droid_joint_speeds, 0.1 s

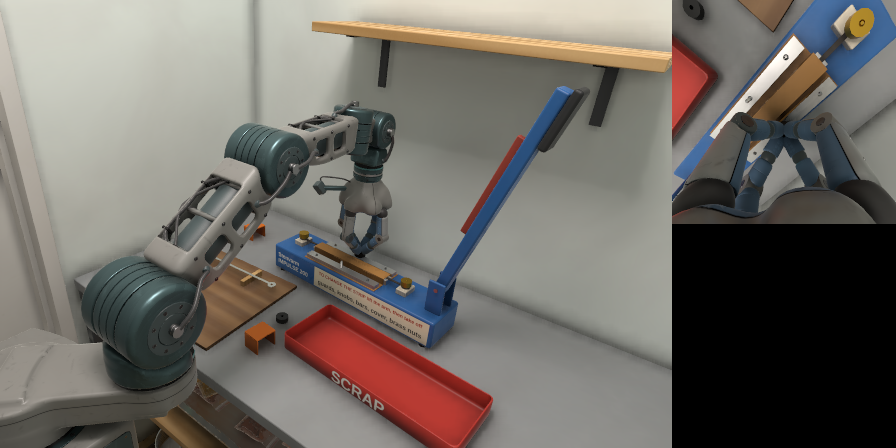R joints 43 -43 48 49 0 82 5, 691 -110 102, 0 0 -100, 100 -8 0, 5, tips 0 -12 154, 12 0 154, 0 12 154, -12 0 154. Torso joints 587. Base. Camera -69 -572 587, 74 51 -44, 60 -80 6

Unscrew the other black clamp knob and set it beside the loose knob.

[0.09, -0.10, 0.07, -0.14, 0.00, 0.07, -1.97, 1.00, 0.000, 0.000, 0.000, -0.010, 0.000, -0.010, 0.000, -0.010, -0.010, 0.005, 0.000, -0.010, -0.006, 0.000, 0.000, 0.00]
